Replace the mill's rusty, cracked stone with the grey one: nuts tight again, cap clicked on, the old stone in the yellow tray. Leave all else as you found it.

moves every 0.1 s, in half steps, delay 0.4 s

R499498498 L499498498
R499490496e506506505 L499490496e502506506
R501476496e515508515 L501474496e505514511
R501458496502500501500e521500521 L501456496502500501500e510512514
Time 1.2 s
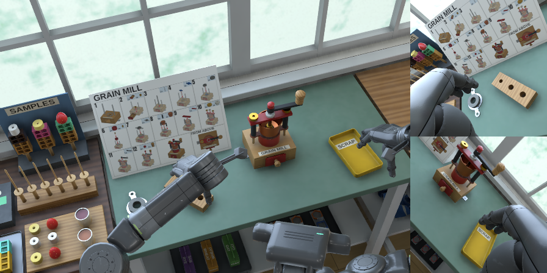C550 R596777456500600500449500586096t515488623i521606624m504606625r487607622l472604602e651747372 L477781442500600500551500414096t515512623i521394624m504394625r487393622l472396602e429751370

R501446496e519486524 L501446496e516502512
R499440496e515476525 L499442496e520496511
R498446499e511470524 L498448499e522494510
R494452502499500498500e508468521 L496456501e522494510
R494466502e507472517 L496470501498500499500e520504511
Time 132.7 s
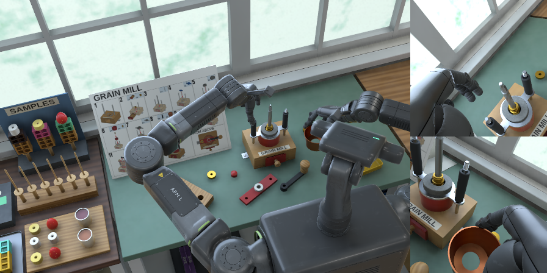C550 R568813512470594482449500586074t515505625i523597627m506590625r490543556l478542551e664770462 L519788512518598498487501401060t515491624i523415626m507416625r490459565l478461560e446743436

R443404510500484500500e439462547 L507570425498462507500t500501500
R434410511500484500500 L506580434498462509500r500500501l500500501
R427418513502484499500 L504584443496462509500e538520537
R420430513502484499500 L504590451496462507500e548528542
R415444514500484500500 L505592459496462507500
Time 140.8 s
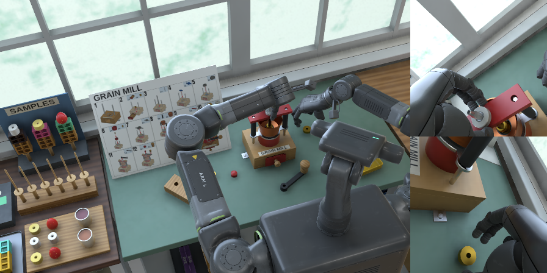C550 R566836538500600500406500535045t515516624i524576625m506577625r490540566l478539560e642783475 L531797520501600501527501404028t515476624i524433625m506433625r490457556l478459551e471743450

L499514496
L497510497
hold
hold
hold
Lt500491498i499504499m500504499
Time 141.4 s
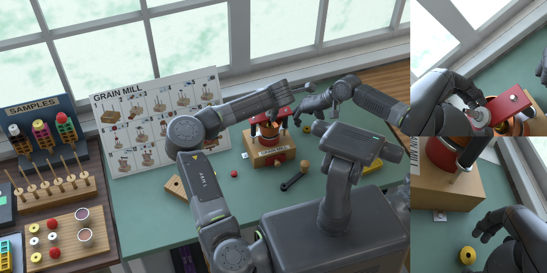C550 R566836538500600500406500535046t515516624i524577625m506577625r490540566l478539560e642783475 L532799520501600501527501404028t515476624i524433625m506433625r490457556l478459551e471744450

Lt501500500i500501500m500501500
Lt500501500i500499500m500499500
Lt500501500i500498500m500498500
L499500498t500501500i500497500m500497500
L499496498t500502500i500497500m500497500
L499484498t500508500i500491500m500491500r500502504l500500502
L499466496t500507500i500491500m500491500l500501503
L494452495500502500500r500502507l501502506
L487446491500504500500r500500504
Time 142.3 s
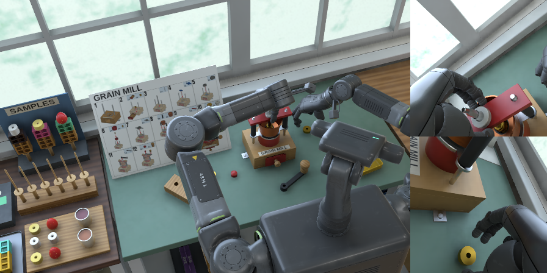C550 R566836538500600500406500535046t515516624i524577625m506577625r490540566l478539560e642783475 L531800520501600501527501404033t515479624i524430626m506430625r490457556l478459551e471744450

L468458482500506500500r500500504l500500503
L447472469500508500500r500500502l500500502e449484473
L426496459498512501500r500500502l500500502e422498460
L413514450500514500500r500500502e408508450
L408536448498514501500e402524443
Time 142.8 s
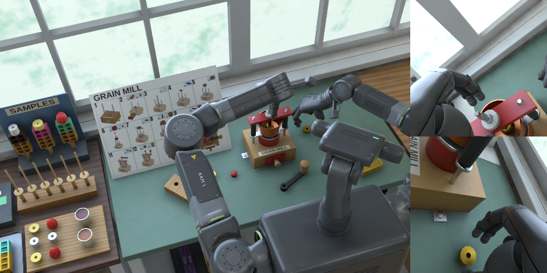C550 R566836538500600500406500535046t515516624i524577625m506577625r490540566l478539560e642783475 L530790519501600502525501403049t515486624i524421626m507421625r490459563l479461557e468740448

L410544449500514500500r500501501e414528442
L415554450498516501500
L418562453498516501500
L425570457498514501500
L430578460500514500500
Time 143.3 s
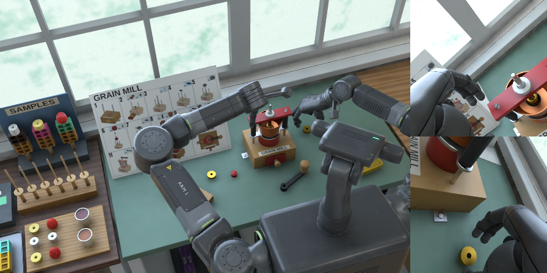C550 R566836538500600500406500535046t515516624i524577625m506577625r490540566l478539560e642783475 L510793508501600501514501401050t515486624i524421626m507421625r490459565l478460559e446743435

L439588463500514500500e455544446
L447590469500514500500e466542454
L460596476498514501500e475544465
L472592483501514502500e485546477
L485578490501512502500e496536493
